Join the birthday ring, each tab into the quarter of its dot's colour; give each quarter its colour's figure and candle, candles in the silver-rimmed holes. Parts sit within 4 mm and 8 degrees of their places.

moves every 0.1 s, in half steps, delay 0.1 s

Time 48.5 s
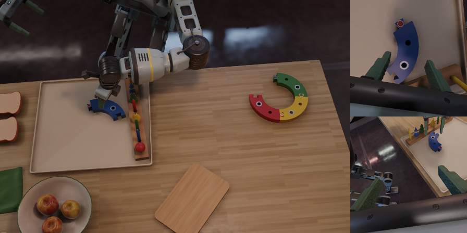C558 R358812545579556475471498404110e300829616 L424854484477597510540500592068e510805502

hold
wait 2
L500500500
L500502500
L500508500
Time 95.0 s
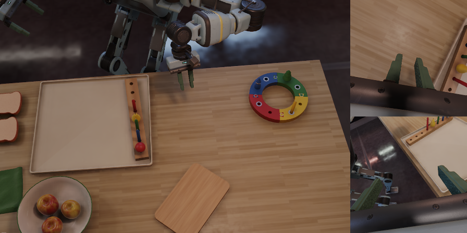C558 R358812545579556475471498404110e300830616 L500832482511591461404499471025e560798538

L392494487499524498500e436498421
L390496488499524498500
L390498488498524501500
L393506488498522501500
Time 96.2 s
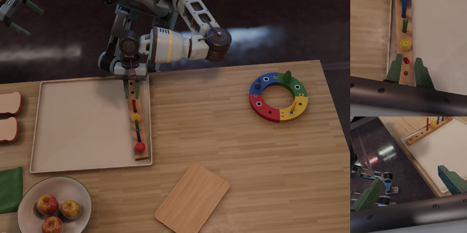C558 R358812545579556475471498404110e300830616 L452839477497591458400500506025e528803509

hold
L502508499e505496502
L500518500
L500534500
L500548500
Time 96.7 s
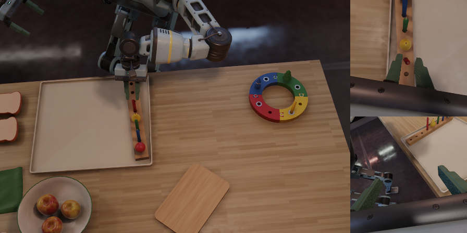C558 R358812545579556475471498404110e300830616 L452840477497591458400500506025e529803509

L500556500501500502500
L500552500
L501540502
L501524502
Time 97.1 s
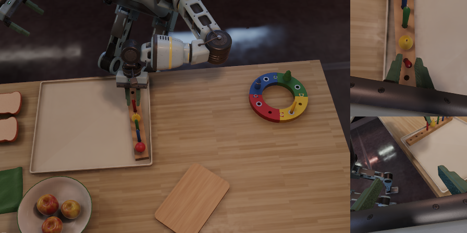C558 R358812545579555475471498404110e300830616 L452851477496591458400499506025e530808510

L500512500
hold
L500500500
L500500500500500500482
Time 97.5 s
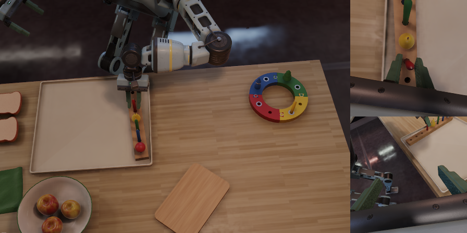C558 R358812545579555475471498404110e300830616 L452855477496591458400499506025e530809510

hold
hold
hold
hold
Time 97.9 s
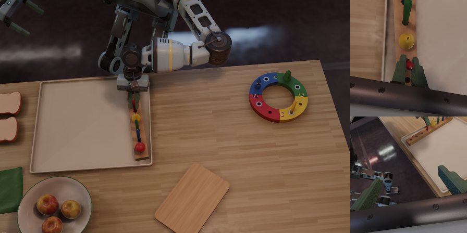C558 R358812545579555475471498404110e300830616 L452855477496591458400499506011e530809510

L500500500500500500495
L500498500
L500486500
L500472500
L503460501
L510454501e504478503
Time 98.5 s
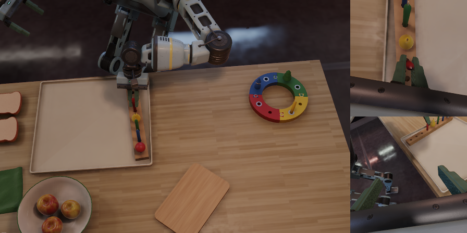C558 R358812545579555475471498404110e300830616 L452851477496591458400499506011e530808510

L533460502500494500500e526474513
L561468503500488500500
L587478504500484500500
L603482505500482500500
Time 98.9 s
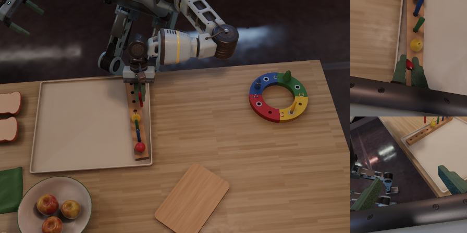C558 R358812545579555475471498404110e300830616 L462843477499591458400499500011e535804513

L611488507500480500500
L611492507500480500500
L611496507501480497500
L611496507501480497500
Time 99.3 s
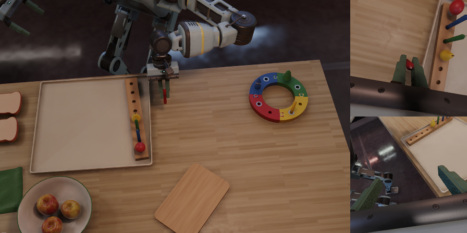C558 R358812545579555475471498404110e300830616 L485840479504590458401498486011e552802527

L610496508500480500500
L611498507500480500500
L611500507500480500500
L611500507500480500500
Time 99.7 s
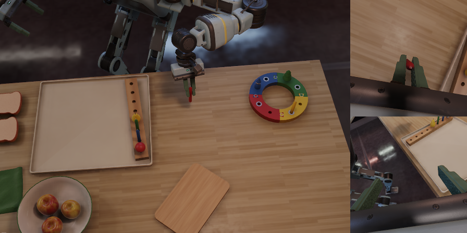C558 R358812545579555475471498404110e300830616 L509840480511591459404499471011e564799545

L611500507499480498500e529494578
L611502507499480498500e522496572
L611504507500480500500e516496566
L611506510500480500500
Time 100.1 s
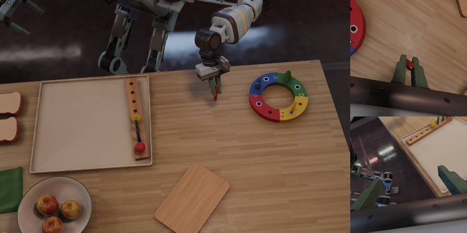C558 R358812545579555475471498404110e300829616 L533840482517590461409499458011e570797562

L610504508500480500500
L610508508502480499500
L610512508500480500500e503498539
L605516508499480498500e502502529
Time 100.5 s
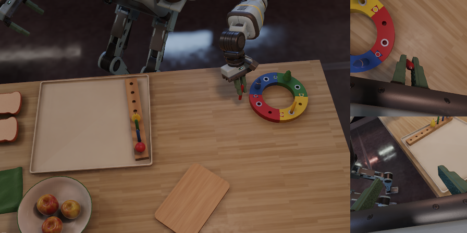C558 R358812545579555475471498404110e300830616 L557842484522591464417499445011e572795574

L585522505499484498500e502502520
L561528503500488500500
L531532503
L510526501
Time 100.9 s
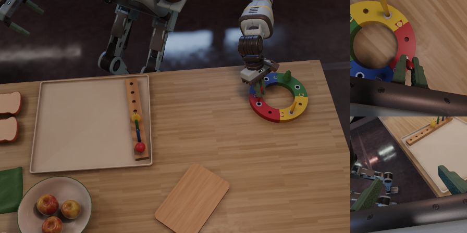C558 R358812545579555475471498404110e300830616 L574847485526591467423499436011e573795578

L500516500
hold
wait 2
L500502500
L501504502
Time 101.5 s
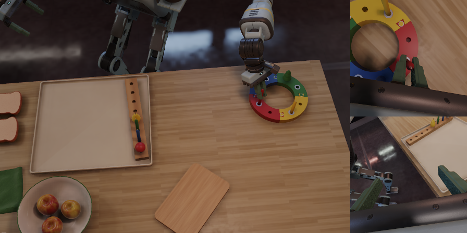C558 R358812545579555475471498404110e300830616 L574850485526590467423499436011e573795578

L501506502
L499508503
L498512501
L500512500
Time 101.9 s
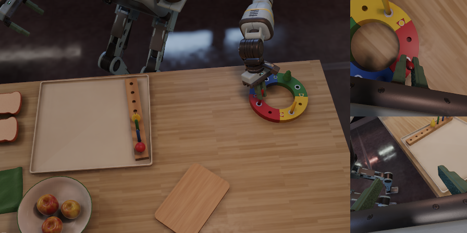C558 R358812545579555475471498404110e300830616 L574851485526591467423499436011e573795579

L500510500
L500512500
L500514500
L500514500
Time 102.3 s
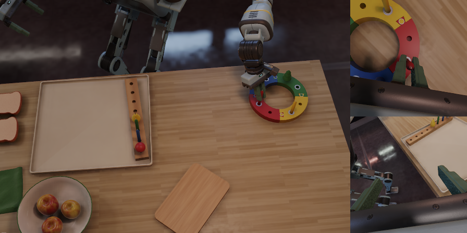C558 R358812545579555475471498404110e300830616 L574853485526590466423498436011e573795578

L500514500
L500514500
L500514500
L500512500
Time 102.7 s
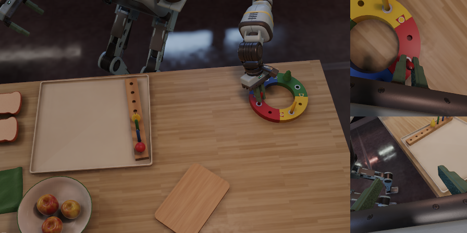C558 R358812545579555475471498404110e300830616 L574855485527590466423498436011e573795578

hold
hold
L500506500e500506500
L502502499500500500514e500506500
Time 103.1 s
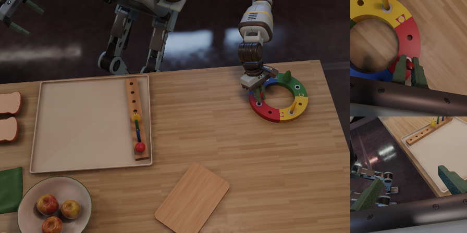C558 R358812545579555475471498404110e300830616 L574856485527590466423499436011e573795578

L500500500e500504500
hold
hold
L500498500
L502486499
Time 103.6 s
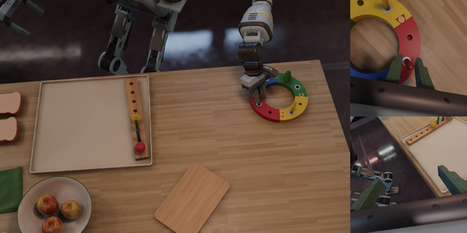C558 R358812545579555475471498404110e300830616 L574856485527590466423499436025e573796578

L500468500
L496440500
L490416499500502500500e500498500
L474404494500506500500e500500491
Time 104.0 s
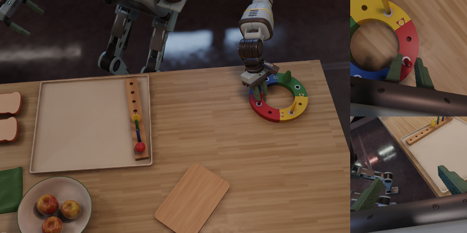C558 R358812545579555475471498404110e300830616 L574849485527590466423498436025e573795579

L454408491500508500500e498498476
L430434489502512499500e497496465
L407464485500516500500e496500459
L395490483500520500500e494506453
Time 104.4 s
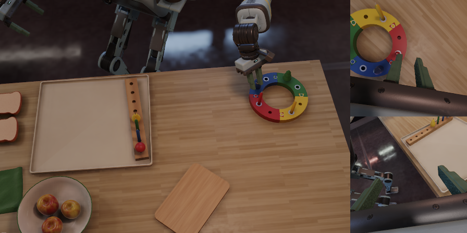C558 R358812545579555475471498404110e300830616 L564830484525590465420499441025e573795575

L389506481501520502500
L387514482501520502500
L387514482500522500500
L387512482500522500500
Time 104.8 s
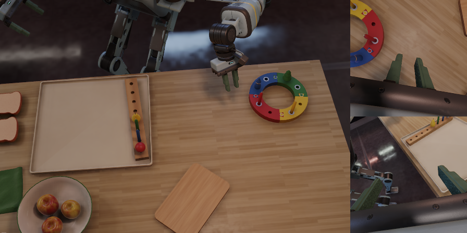C558 R358812545579556475471498404110e300830616 L541830480519590462412499453025e571795564

L387512482500520500521
L386514483500520500500
L385514482500522500500
L387512482500522500500
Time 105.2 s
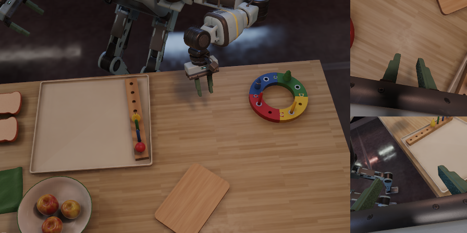C558 R358812545579556475471498404110e300829616 L517833476513590459406499467039e566797548

L390512483501520502500
L387512482501520502500
L387514482500520500500
L387514482498520501500e432512428
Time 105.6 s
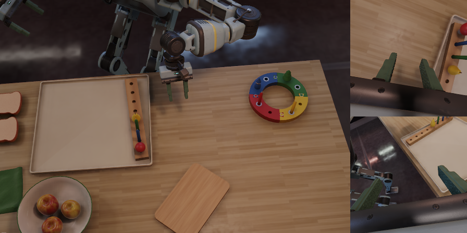C558 R358812545579556475471498404110e300829616 L492835472507591458402499482046e555801530

L388512484498520501500e428508432
L390512483500520500500e427510438
L394518486500520500500
L415524487500516500500
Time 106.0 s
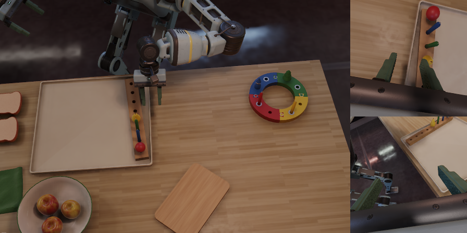C558 R358812545579556475471498404110e300830616 L468838469500591458400499497046e539804515

L442530494500512500500
L472528495
L492526498
L500518500
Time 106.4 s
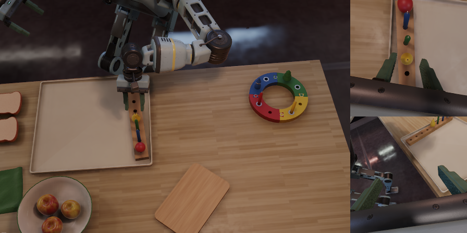C558 R358812545579556475471498404110e300830616 L454844467497591458400500506046e529807509

hold
hold
hold
L500506500
L500516500
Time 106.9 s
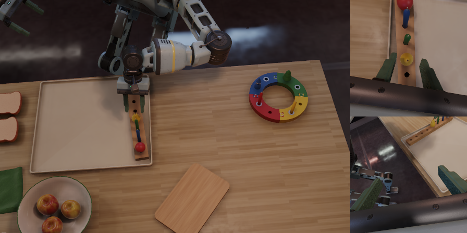C558 R358812545579555475471498404110e300830616 L454846467497590458400499506046e529808510

L500530500
L502542499
L500548500
L500546500
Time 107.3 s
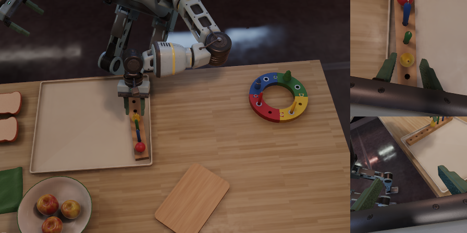C558 R358812545579555475471498404110e300830616 L454852467497591458400499506046e529810510

L500534500
L500522500
L500510500
hold
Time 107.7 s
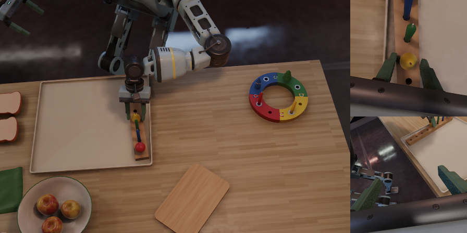C558 R358812545579555475471498404110e300830616 L454860467497590458400500506046e530813510

hold
L500500500501500502480
hold
hold
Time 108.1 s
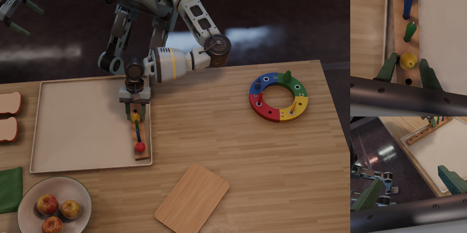C558 R358812545579555475471498404110e300830616 L454860467497591458400499506038e530813511

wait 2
L500500500500500500491
L500492500
L500478500
L503462501e503476498
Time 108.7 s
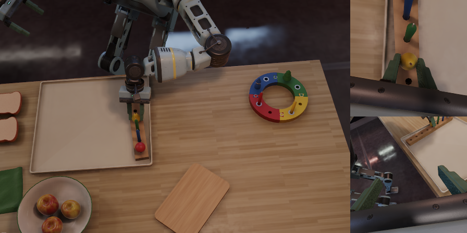C558 R358812545579555475471498404110e300830616 L454859467496591458400499506032e530813511

L507448501e504476500
L526444502500496500500e521476509
L556448506499490498500
L583458509499484498500
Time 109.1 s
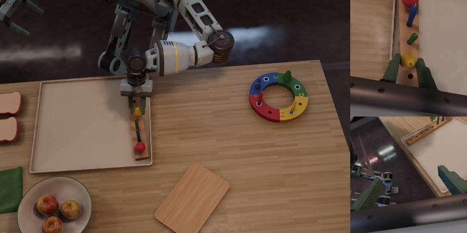C558 R358812545579555475471498404110e300830616 L458848467497591458400499504032e532808511

L602466510500482500500
L610476512500482500500
L611480514500480500500
L610484512502480499500
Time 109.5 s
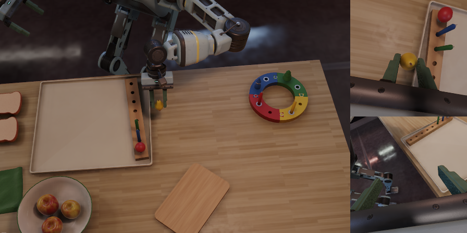C558 R358812545579555475471498404110e300830616 L480842470503590457400499491032e546804521

L611486511502480499500
L611490511500480500500
L612490513500480500500
L612492513500482500500
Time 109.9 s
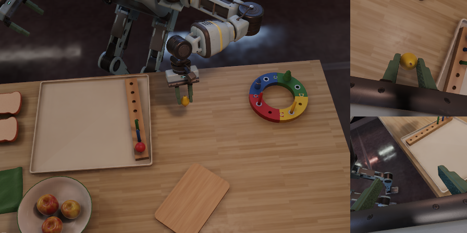C558 R358812545579555475471498404110e300830616 L504839472509590458403499476032e560800537

L612494513500482500500e539486579
L612494513500480500500
L610494512500480500500
L610496512499480498500
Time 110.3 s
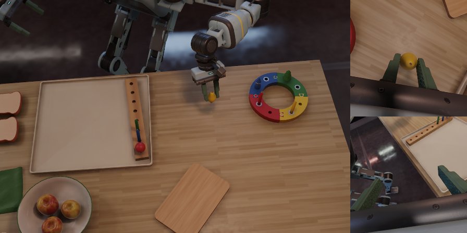C558 R358812545579555475471498404110e300830616 L529837475514590460407498462032e568797554

L612496513499480498500
L612498513500480500500e510494551
L612500513502480499500e508498544
L612500513500480500500e505496538
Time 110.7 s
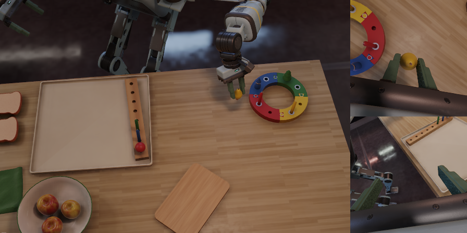C558 R358812545579555475471498404110e300830616 L553837478520590462414498449032e571794567

L612502513499480498500e504496537
L611504514499480498500e503498530
L611506514500480500500e502498520
L611510514500482500500e502502515
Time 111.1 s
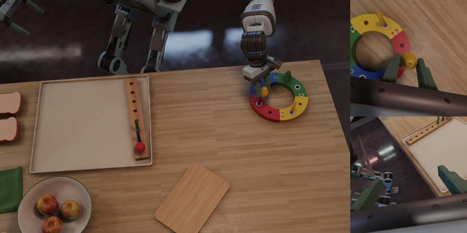C558 R358811545579555475471498404110e300830616 L577837481526590466422498437032e572793575

L610516512501482497500
L608522513499480498500
L605530513500480500500
L591544511500484500500
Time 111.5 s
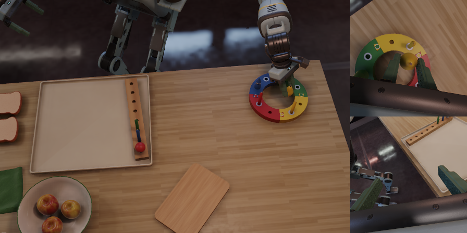C558 R358812545579555475471498404110e300830616 L601841484530590470432498426032e573793576

L569558510499488498500e500516488
L544558505499492498500
L519546501
L503528501
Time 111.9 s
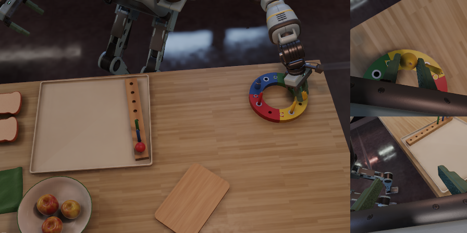C558 R358812545579555475471498404110e300829616 L614853486533590472438498421032e573796574

L497512499
hold
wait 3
L497502499
L497506499
